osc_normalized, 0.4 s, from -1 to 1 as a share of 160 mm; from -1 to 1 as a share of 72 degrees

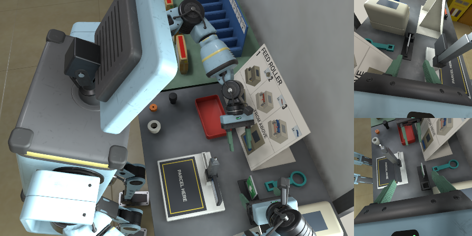R 540 -158 1021, -12 62 -77, 98 21 1, 94. L 520 53 913, 16 -80 -58, -98 -20 1, 55. Base. Camera 313 -422 1875, -2 52 -85, 100 3 -1

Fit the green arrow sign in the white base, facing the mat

[0.058, -0.032, -0.010, 0.002, 0.004, 0.002, -0.71, 0.192, -0.342, -0.154, -0.003, -0.001, -0.004, 0.00, 0.000, 0.000, 0.000]
